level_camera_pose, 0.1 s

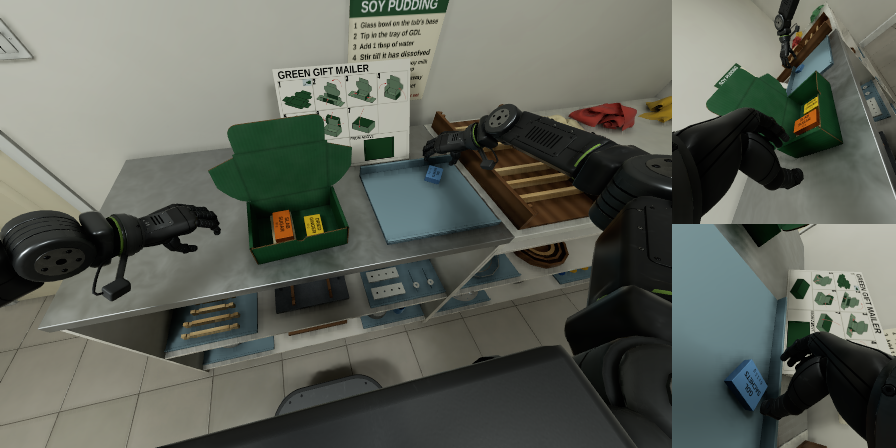R 309 448 591, 13 90 40, -95 -1 33, 58, tips 13 4 105, 18 75 106, 3 75 106, -11 75 102, -23 76 91. L -264 395 270, 7 95 31, -72 26 -64, 40, tips 13 -13 104, 18 -65 105, 3 -65 105, -10 -66 102, -23 -67 92. Base. Head -12 52. Camera 533, 0 79 61, 100 0 0
R577612398513590540405499533058t500500500i500500500m500500500r500500500l500500500 L434599318507595531428526436040t500500500i500500500m500500500r500500500l500500500 B500500500 E500500

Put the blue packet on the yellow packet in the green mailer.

R578613399514590541406500533058t500501500m500499500r500499500 L434599317507595531428527436040
